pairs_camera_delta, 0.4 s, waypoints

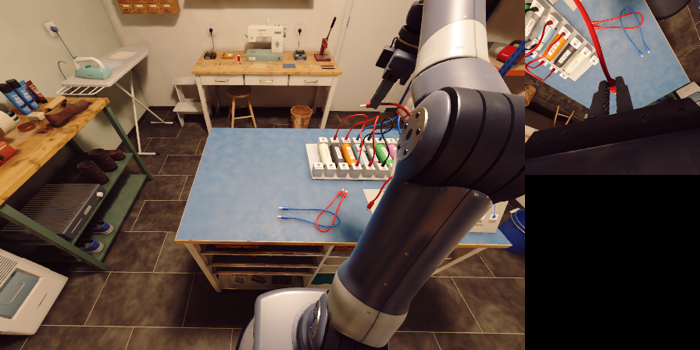R 285 -185 508, -13 60 79, -45 67 -59, 12. Base. Camera 692, 0 -68 -74

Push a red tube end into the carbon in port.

position x=+0 y=+0 z=+0 grip=-12 | base forward=+0 left=+0 turn_left=+0.0
